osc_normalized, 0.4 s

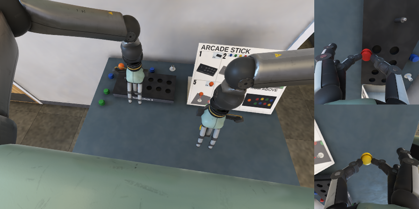R 371 -150 904, 0 1 -100, -100 1 0, 18, tips 0 -18 144, 23 78 145, 0 18 146, -23 78 145. L 537 160 887, 0 0 -100, 100 -1 0, 18, tips 0 18 145, 23 -78 145, 0 -18 146, -23 -78 145. Base. Head 8 60. Camera 120 9 1478, 50 7 -87, 14 -99 0

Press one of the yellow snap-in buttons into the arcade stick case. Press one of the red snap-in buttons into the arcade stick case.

[0.001, 0.000, 0.000, 0.000, 0.000, 0.000, 0.95, 0.000, 0.000, 0.000, 0.000, 0.000, 0.000, 0.000, 0.000, 0.000, 0.000, 0.000, 0.000, 0.001, 0.000, 0.000, 0.000, 0.000, 0.000, 0.95, 0.000, 0.000, 0.000, 0.000, 0.000, 0.000, 0.000, 0.000, 0.000, 0.000, 0.000, 0.000, 0.490, 0.013, 0.000, 0.000, 0.000]
